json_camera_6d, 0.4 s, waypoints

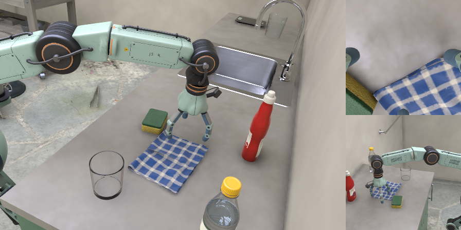R 44 43 869, -14 76 63, 4 64 -77, 113, tips 0 -67 147, 55 32 148, -54 31 148. Camera 1469, 11 -82 -56
{"arm": {"position": [0.044, 0.043, 0.869], "rotation": [0.990, 0.077, 0.119, 0.042, 0.642, -0.765], "gripper": 0.113, "thumb": [0.000, -0.067, 0.147], "index": [0.055, 0.032, 0.148], "middle": [-0.054, 0.031, 0.148]}}

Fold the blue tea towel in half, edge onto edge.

{"arm": {"position": [0.041, 0.061, 0.878], "rotation": [0.990, 0.077, 0.119, 0.042, 0.642, -0.765], "gripper": 0.121, "thumb": [0.000, -0.069, 0.146], "index": [0.060, 0.035, 0.147], "middle": [-0.059, 0.034, 0.147]}}
